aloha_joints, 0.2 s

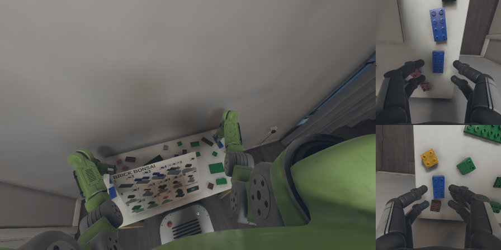R joints 25 5 38 41 149 101 27, 497 -386 68, 0 1 -100, -13 99 1, 41, tips 18 -29 146, 18 28 146, -18 28 146, -18 -28 146. L joints 25 2 28 61 144 110 31, 467 373 70, 0 0 -100, -3 100 0, 56, tips 18 36 147, 18 -36 147, -18 -36 147, -18 36 147. Torso joints 827. Base. Camera 104 -21 905, 57 -17 -81, -29 -96 0
[0.429, 0.028, 0.482, 1.070, 2.521, 1.928, 0.547, 0.45, 0.018, 0.036, 0.147, 0.018, -0.036, 0.147, -0.018, -0.036, 0.147, -0.018, 0.036, 0.147, 0.430, 0.092, 0.664, 0.711, 2.600, 1.769, 0.463, 0.32, 0.018, -0.029, 0.146, 0.018, 0.028, 0.146, -0.018, 0.028, 0.146, -0.018, -0.028, 0.146, 0.827, 0.000, 0.000, 0.000]

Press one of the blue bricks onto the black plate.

[0.430, 0.031, 0.476, 1.068, 2.527, 1.916, 0.550, 0.45, 0.018, 0.037, 0.147, 0.018, -0.036, 0.147, -0.018, -0.036, 0.147, -0.018, 0.036, 0.147, 0.430, 0.087, 0.666, 0.713, 2.600, 1.769, 0.461, 0.33, 0.018, -0.030, 0.146, 0.018, 0.028, 0.146, -0.018, 0.028, 0.146, -0.018, -0.028, 0.146, 0.827, 0.000, 0.000, 0.000]
